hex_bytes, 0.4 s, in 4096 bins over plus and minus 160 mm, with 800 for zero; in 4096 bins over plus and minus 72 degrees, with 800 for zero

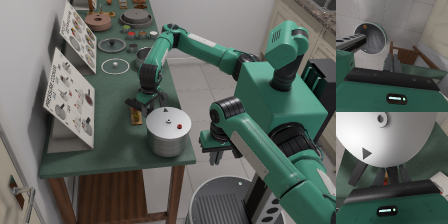R -34 891 969, 0 100 1, -56 1 -83, 42. L 190 732 582, 1 100 0, -98 1 -18, 5. Camera 1874, 4 68 74, 100 -6 0

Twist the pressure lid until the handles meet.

7EC6B680C7FA8109811D1800800800800800800EEF
